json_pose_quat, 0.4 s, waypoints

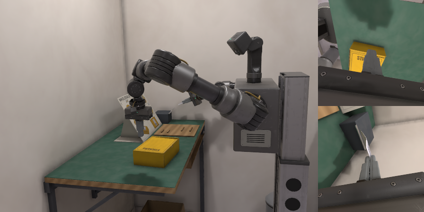R 504 -690 153, 88 -25 -40, 40 -2 91, 0. L 525 210 182, -2 -11 -99, 100 -10 -1, 0. Base. Camera 98 1395 553, 27 -94 -20, -96 -27 -4
{"right": {"position": [0.504, -0.690, 0.153], "rotation": [0.453, 0.645, 0.531, 0.311], "gripper": 0.000}, "left": {"position": [0.525, 0.210, 0.182], "rotation": [0.034, 0.740, 0.671, -0.041], "gripper": 0.000}, "base": [0.000, 0.000, 0.000]}

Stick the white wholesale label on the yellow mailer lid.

{"right": {"position": [0.562, -0.570, 0.194], "rotation": [0.406, 0.676, 0.560, 0.254]}, "left": {"position": [0.526, 0.209, 0.182]}}
